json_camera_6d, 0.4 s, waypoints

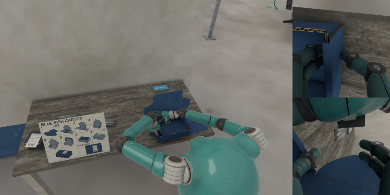R 36 163 1426, -95 22 20, -30 -69 -66, 67, tips 0 -45 146, 12 39 146, -12 39 147. L 70 289 1438, 15 67 73, -95 30 -8, 15, tips 0 5 144, 12 -27 146, -12 -27 146. Base. Camera 1236, 2 -73 -69
{"right": {"position": [0.036, 0.163, 1.426], "rotation": [0.005, 0.692, -0.722, -0.298, -0.688, -0.662], "gripper": 0.067, "thumb": [0.000, -0.045, 0.146], "index": [0.012, 0.039, 0.146], "middle": [-0.012, 0.039, 0.147]}, "left": {"position": [0.070, 0.289, 1.438], "rotation": [0.274, 0.678, -0.682, -0.950, 0.302, -0.083], "gripper": 0.015, "thumb": [0.000, 0.005, 0.144], "index": [0.012, -0.027, 0.146], "middle": [-0.012, -0.027, 0.146]}, "base": [0.000, 0.000, 0.000]}

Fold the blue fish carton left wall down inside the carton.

{"right": {"position": [0.036, 0.164, 1.427], "rotation": [0.005, 0.691, -0.723, -0.299, -0.688, -0.661], "gripper": 0.063, "thumb": [0.000, -0.041, 0.146], "index": [0.012, 0.039, 0.146], "middle": [-0.012, 0.039, 0.147]}, "left": {"position": [0.070, 0.290, 1.438], "rotation": [0.274, 0.676, -0.684, -0.950, 0.301, -0.084], "gripper": 0.000, "thumb": [0.000, -0.015, 0.133], "index": [0.012, -0.011, 0.141], "middle": [-0.012, -0.009, 0.141]}, "base": [0.000, 0.000, 0.000]}
